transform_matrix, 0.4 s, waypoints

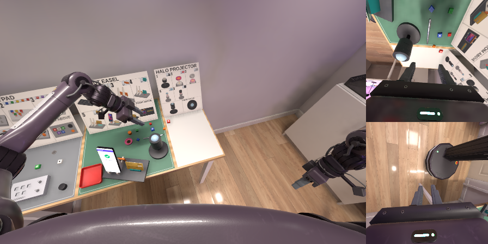R 258 -471 128, -20 28 -94, -43 83 34, 20. L 546 202 201, 14 -53 -84, 97 25 0, 60. Base. Head 0 54. Camera 128 -1 752, 58 0 -81, 0 -100 0
right matrix: -0.879 -0.432 -0.200 0.258 -0.474 0.834 0.283 -0.471 0.045 0.344 -0.938 0.128; gripper: 0.020
left matrix: -0.208 0.969 0.136 0.546 0.812 0.249 -0.529 0.202 -0.546 0.001 -0.838 0.201; gripper: 0.060
base: 0.000 0.000 0.000
head: -0.002 0.948

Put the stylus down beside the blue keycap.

right matrix: -0.879 -0.432 -0.200 0.258 -0.474 0.834 0.283 -0.471 0.045 0.343 -0.938 0.128
left matrix: -0.209 0.969 0.133 0.546 0.809 0.248 -0.532 0.202 -0.549 -0.004 -0.836 0.203
